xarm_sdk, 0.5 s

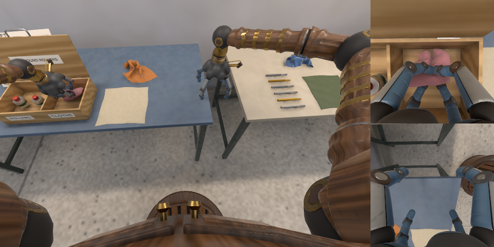R 717 -195 139, 0 0 -100, -70 71 0, 160, tips 0 -90 179, 90 0 179, 0 90 179, -90 0 179. L 799 635 79, 40 0 -92, 64 -71 28, 7, tips 0 14 175, 11 4 172, -2 -12 173, -12 -3 174. Base. Camera 106 -3 793, 51 -4 -86, -7 -100 0
right.set_servo_cartesian([717.3, -194.5, 139.5, 180.0, -0.2, -135.5])
right.set_gripper_position(694)
right.move_thumb(0.0, -89.5, 179.1)
right.move_index(90.1, -0.3, 179.1)
right.move_middle(0.0, 89.6, 178.6)
right.move_ring(-89.6, 0.2, 178.6)
left.set_servo_cartesian([799.5, 635.3, 78.8, 163.0, -16.6, 47.2])
left.set_gripper_position(30)
left.move_thumb(0.0, 14.0, 174.6)
left.move_index(11.5, 4.2, 172.1)
left.move_middle(-2.0, -12.4, 172.7)
left.move_ring(-12.5, -2.6, 173.7)
base.move(0.0, 0.0, 0.0)

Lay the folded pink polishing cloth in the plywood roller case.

right.set_gripper_position(693)
right.move_thumb(0.0, -89.3, 178.3)
right.move_index(90.0, -0.3, 179.2)
right.move_middle(0.0, 90.1, 178.5)
right.move_ring(-89.6, 0.2, 178.5)
left.set_servo_cartesian([777.3, 635.0, 57.3, 168.1, -11.7, 45.9])
left.set_gripper_position(0)
left.move_thumb(0.0, 3.4, 168.2)
left.move_index(-3.7, -0.5, 162.4)
left.move_middle(-0.2, 2.6, 163.2)
left.move_ring(5.5, 0.4, 162.3)
